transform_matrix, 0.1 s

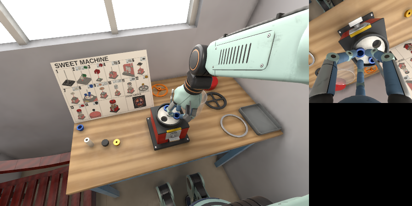R 329 14 168, 9 14 -99, 83 54 15, 23, tips 0 -18 145, 18 11 146, -18 10 147. Base. Camera 63 189 619, 59 -17 -79, -28 -96 0
matrix: -0.550 0.830 0.091 0.329 0.833 0.536 0.136 0.014 0.064 0.151 -0.986 0.168; gripper: 0.023; thumb: 0.000 -0.018 0.145; index: 0.018 0.011 0.146; middle: -0.018 0.010 0.147
base: 0.000 0.000 0.000

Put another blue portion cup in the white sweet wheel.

matrix: -0.550 0.830 0.090 0.323 0.833 0.537 0.136 0.014 0.065 0.150 -0.987 0.178; gripper: 0.029; thumb: 0.000 -0.025 0.147; index: 0.019 0.011 0.147; middle: -0.020 0.012 0.147
